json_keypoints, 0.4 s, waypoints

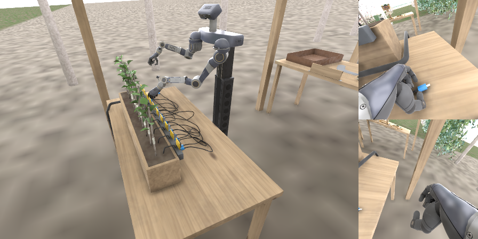R 424 -544 220, 10 28 -96, 94 -35 0, 16, tips 17 25 106, 17 69 107, 7 44 74, -10 40 66, -21 39 60. L 559 -207 17, 5 -38 -92, -99 -14 0, 16, tips 17 -25 106, 17 -68 108, 6 -44 75, -9 -40 66, -22 -39 60. Base. Camera 946 1468 854, -31 -78 -55, -92 39 -5
{"right": {"points": [411.6, -577.5, 334.5, 406.9, -538.1, 219.9, 440.5, -550.5, 219.8], "thumb": [17.1, 25.4, 106.1], "index": [17.2, 68.7, 107.2], "middle": [6.6, 43.9, 74.2], "ring": [-10.1, 39.9, 66.0], "little": [-21.5, 38.7, 59.7]}, "left": {"points": [553.1, -161.5, 127.5, 541.3, -209.8, 16.8, 576.7, -204.8, 16.7], "thumb": [16.8, -25.3, 106.3], "index": [17.1, -68.3, 107.7], "middle": [6.5, -43.8, 74.7], "ring": [-9.5, -40.3, 65.6], "little": [-21.5, -39.3, 59.5]}, "base": [0.0, 0.0, 0.000]}

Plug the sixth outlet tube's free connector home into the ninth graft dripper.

{"right": {"points": [411.3, -576.9, 335.0, 406.3, -537.5, 220.4, 440.1, -549.9, 220.3], "thumb": [17.0, 25.2, 106.0], "index": [17.0, 69.4, 107.8], "middle": [6.6, 44.0, 74.2], "ring": [-10.2, 39.8, 66.0], "little": [-21.2, 38.7, 59.6]}, "left": {"points": [553.9, -166.9, 102.5, 543.7, -215.5, -8.2, 578.9, -210.1, -8.1], "thumb": [16.7, -25.2, 106.2], "index": [17.4, -68.4, 108.0], "middle": [6.5, -43.9, 74.7], "ring": [-9.5, -40.2, 65.4], "little": [-21.3, -39.3, 59.3]}, "base": [0.2, 0.0, 0.000]}
